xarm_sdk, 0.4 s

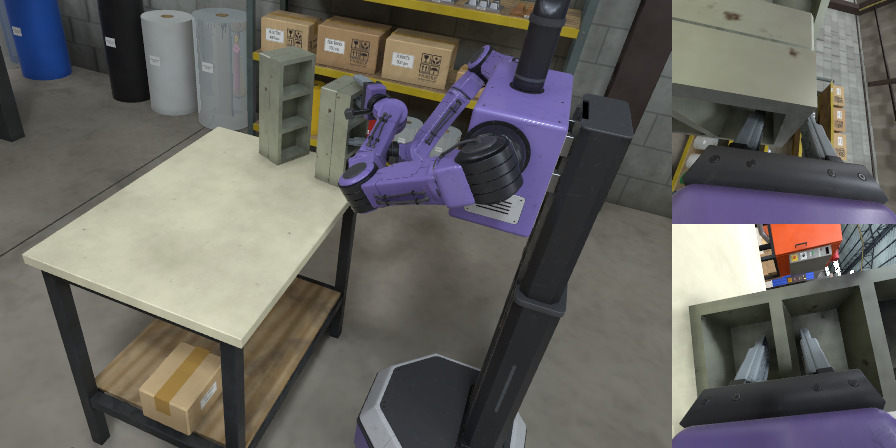R 509 -283 627, 92 40 0, 0 0 100, 44. L 506 -303 818, 72 -70 0, 0 0 100, 50. Camera 42 1116 1366, 27 -78 -57, -92 -38 8
right.set_servo_cartesian([509.4, -282.7, 627.0, 89.9, 0.1, 113.6])
right.set_gripper_position(397)
left.set_servo_cartesian([505.5, -303.4, 817.8, 89.9, 0.0, 45.9])
left.set_gripper_position(451)

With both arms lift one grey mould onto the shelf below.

right.set_servo_cartesian([509.3, -282.7, 627.1, 89.9, 0.1, 113.6])
right.set_gripper_position(164)
left.set_servo_cartesian([505.6, -303.5, 818.1, 89.8, 0.2, 45.9])
left.set_gripper_position(0)
